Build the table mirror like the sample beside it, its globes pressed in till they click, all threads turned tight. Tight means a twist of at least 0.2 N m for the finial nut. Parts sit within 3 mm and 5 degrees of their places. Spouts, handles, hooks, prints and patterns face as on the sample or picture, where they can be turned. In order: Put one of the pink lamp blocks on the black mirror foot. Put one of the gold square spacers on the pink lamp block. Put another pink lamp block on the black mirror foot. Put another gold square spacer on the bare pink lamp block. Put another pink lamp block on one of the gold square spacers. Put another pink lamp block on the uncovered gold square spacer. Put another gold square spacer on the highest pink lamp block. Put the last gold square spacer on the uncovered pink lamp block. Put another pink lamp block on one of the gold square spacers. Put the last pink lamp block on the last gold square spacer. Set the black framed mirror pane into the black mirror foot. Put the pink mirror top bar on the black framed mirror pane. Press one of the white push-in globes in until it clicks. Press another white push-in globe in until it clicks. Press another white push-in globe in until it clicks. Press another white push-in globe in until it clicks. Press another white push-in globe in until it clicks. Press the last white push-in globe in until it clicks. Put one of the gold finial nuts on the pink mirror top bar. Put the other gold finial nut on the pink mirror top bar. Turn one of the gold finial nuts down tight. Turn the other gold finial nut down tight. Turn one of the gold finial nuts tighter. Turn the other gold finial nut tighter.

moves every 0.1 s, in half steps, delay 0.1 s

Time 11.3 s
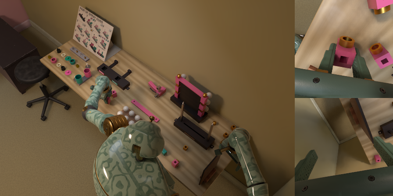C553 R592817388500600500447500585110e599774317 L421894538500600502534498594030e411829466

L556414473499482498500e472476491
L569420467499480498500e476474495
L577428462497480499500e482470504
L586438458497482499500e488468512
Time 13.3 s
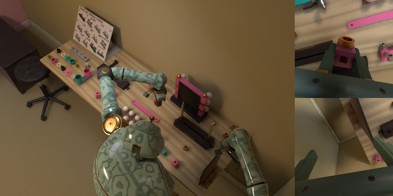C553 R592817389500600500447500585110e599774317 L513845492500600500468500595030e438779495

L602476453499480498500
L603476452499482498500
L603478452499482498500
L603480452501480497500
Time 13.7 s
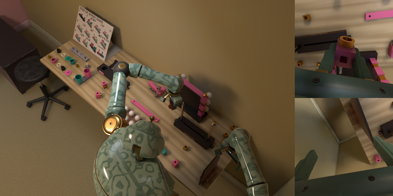C553 R592817389500600500447500585110e599774317 L534840482500600500455500589030e461770495

L603480452501480497500
L603484452501480497500
L603486452501482497500
L603488452501482497500
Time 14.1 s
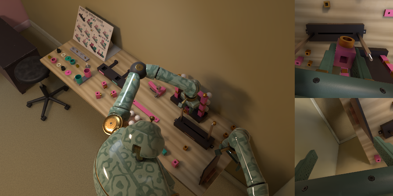C553 R592817388500600500447500585110e599774317 L555837471500600500443500582030e484766489

L603490452499480498500
L602498453499480498500
L597502457501482497500e586510432
L582508464503486497500e573516437
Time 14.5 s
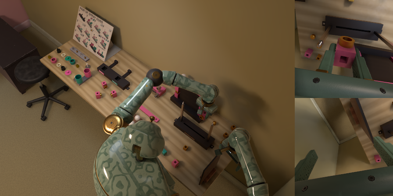C553 R592817388500600500447500585110e599774317 L576836461499600499432500574030e504766478

L564510472501488497500e555518447
L536506486
hold
hold
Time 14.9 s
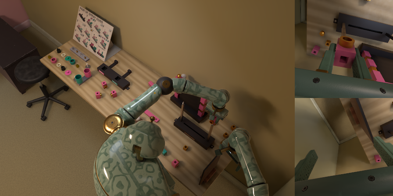C553 R592817388500600500447500585110e599774317 L587838455500600500428500569030e516769467

hold
L500498500
hold
L499502498500500500506
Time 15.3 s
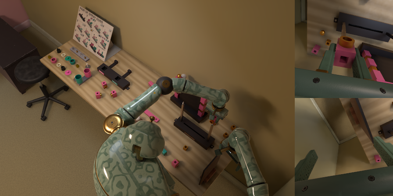C553 R592817388500600500447500585110e599774317 L587838456501600500428501569030e516769467

L497506499
L499512498
L500516500
L500522500
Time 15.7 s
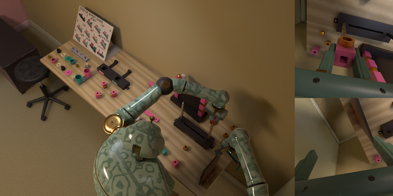C553 R592817388500600500447500585110e599774317 L587840455501600500428501569030e516770467

L499528498
L499534498
L500540500502500499500
L500542500
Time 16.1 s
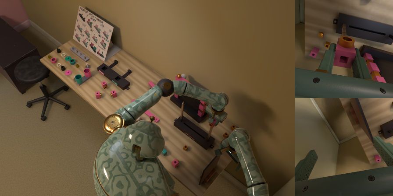C553 R592817388500600500447500585110e599774317 L587847455501600500428501569030e517773467

L498544501505500496500
L499538503511498491500
L502528504517498484500
L504516505522500480500
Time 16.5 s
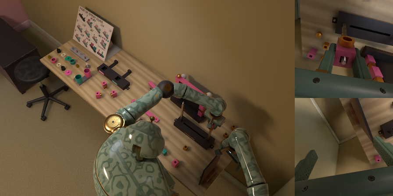C553 R592817388500600500447500585110e599774317 L587855455505600505427500568030e518777467

L502510505524500476500
L502508505528500474500e492484506
L502506505527500473500e491492509
L502506504527500473500e494502507
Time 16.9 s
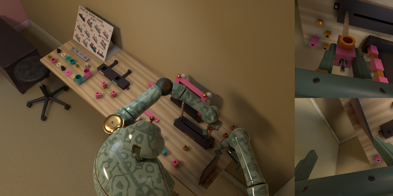C553 R592817388500600500447500585110e599774317 L588858456522595523427500569030e516774469

L502506504528500474500e498514505
L502510504527500477500e502526504
L502512504525500478500e504528500
L501526502522500480500e504540500
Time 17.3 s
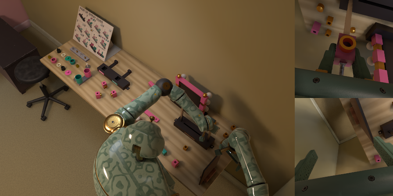C553 R592817388500600500447500585110e599774317 L589860457539583540427501569030e515776470

L501546502515500485500e504560500
L499568503509500491500e505574498
L498586501e500588496
L498596501e498588490
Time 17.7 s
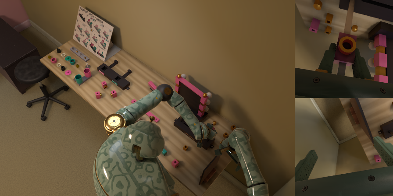C553 R592817388500600500447500585110e599774317 L589871457547575548428501569030e516787470

L498596501e501578482
L497586499e500568480
L497572499e495564483
L497552499e492552486
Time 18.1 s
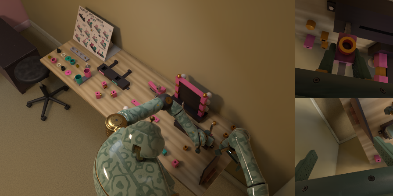C553 R592817388500600500447500585110e599775317 L589890457547575547427502569030e516804466

L497532499
L497516499
L497506499
hold
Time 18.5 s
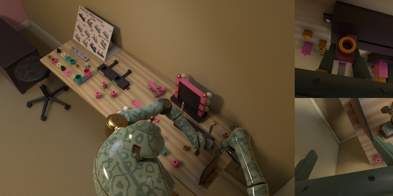C553 R592817388500600500447500585110e599774317 L589896457547574548427502569030e515812464

hold
L497502499501500502516
hold
hold
hold
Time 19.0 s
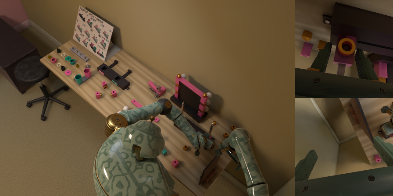C553 R592817388500600500447500585110e599774317 L589896457546575548427501569046e515812464

L497492497
L490484491
L479474483
L469466474
L459462466
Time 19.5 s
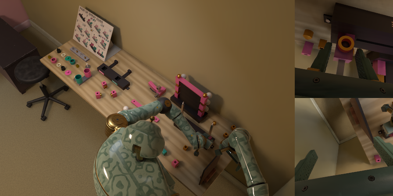C553 R592817388500600500447500585110e599774317 L587893455546575548427501569046e515810466

L448464462e491480519
L444472463e489490516
L449482468e481508517
L464490479e481518513
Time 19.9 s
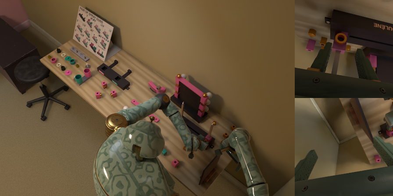C553 R592817388500600500447500585110e599774317 L577886448547575548428501569046e512807470

L483496490
hold
hold
hold
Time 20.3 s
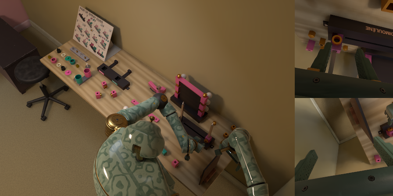C553 R592817388500600500447500585110e599774317 L572885445546575548427501569046e510809471

B500500503
B502499512
B503498525
B505497538
